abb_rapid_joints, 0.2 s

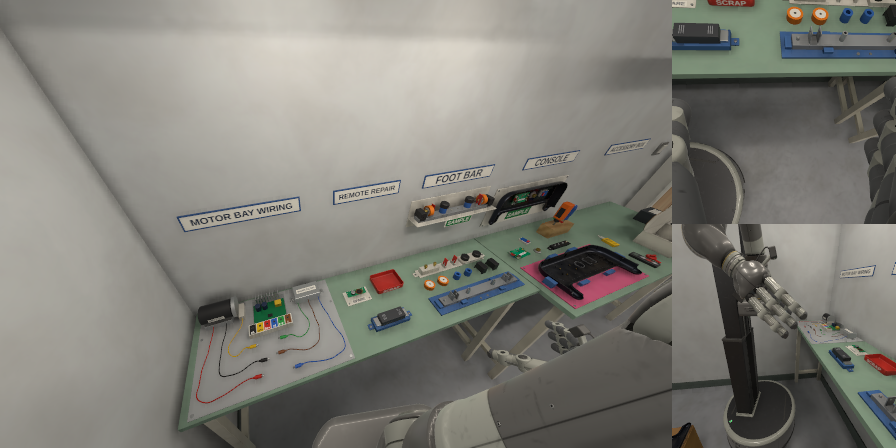R joints 99 12 5 130 37 70 -70, 241 -386 1138, 74 3 -67, 10 -99 7, 152, tips 0 -92 176, 30 90 178, 0 90 178, -30 90 178. Torso joints 857. Base. Camera 27 145 1741, 80 -10 -60, -12 -99 0
MoveAbsJ [98.6,12.4,5.5,130.0,37.4,70.2,-69.9], vmax, fine, tool0;
g_MoveTo 152.3;
Set_thumb [0.0,-92.3,176.0];
Set_index [30.3,90.2,178.2];
Set_middle [0.0,90.1,178.2];
Set_ring [-30.3,90.1,178.2];
Set_torso [856.5];
Set_base [0.0,0.0,0.0];

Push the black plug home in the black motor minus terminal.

MoveAbsJ [98.7,12.3,5.4,130.0,37.4,70.2,-70.0], vmax, fine, tool0;
Set_base [11.0,0.6,6.9];
